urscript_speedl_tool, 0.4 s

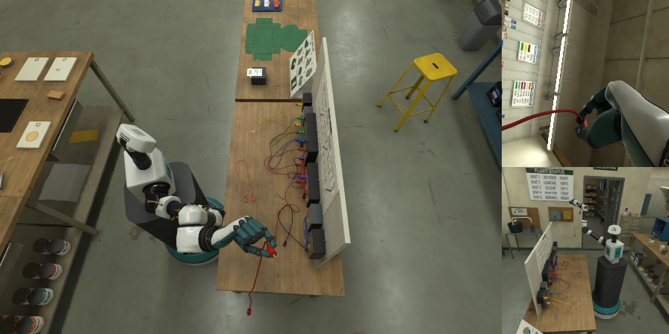R 11 662 130, 81 -8 -58, 43 -60 68, 5, tips 15 32 124, 18 58 125, 7 45 62, -10 44 55, -22 42 50. Base. Camera 1562, -4 88 47, 100 5 0

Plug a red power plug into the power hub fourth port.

speedl(in_tool([0.000, 0.000, 0.000, 0.00, 0.00, 0.00]), a=5)
rq_move(255)
set_thumb([0.000, 0.000, 0.000])
set_index([-0.001, 0.002, -0.001])
set_middle([0.000, 0.000, 0.000])
set_ring([0.000, 0.000, 0.000])
set_little([0.000, 0.000, 0.000])
set_base([0.000, 0.000, 0.000])
